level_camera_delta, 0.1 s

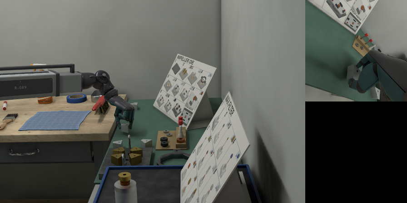R -144 633 1803, -4 98 -20, 97 -1 -25, 13, tips 15 22 122, 16 67 123, 7 33 80, -8 29 72, -16 31 63. Base. Camera 1573, -1 28 96, 100 4 0

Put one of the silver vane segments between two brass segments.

R506465473499479501487t502521493i502480495m500499496r500499496l500499496 B500500500
